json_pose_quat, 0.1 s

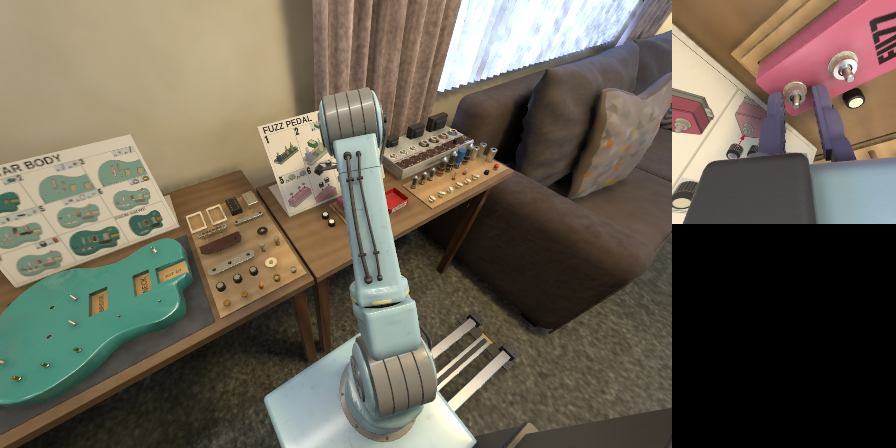R 572 -259 867, -1 1 -100, -92 40 1, 23. Camera 8 142 1446, 58 -37 -73, -54 -84 0
{"arm": {"position": [0.572, -0.259, 0.867], "rotation": [0.001, 0.548, -0.837, -0.007], "gripper": 0.023}}

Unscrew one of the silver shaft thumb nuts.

{"arm": {"position": [0.567, -0.264, 0.867], "rotation": [0.000, 0.321, -0.947, -0.007]}}
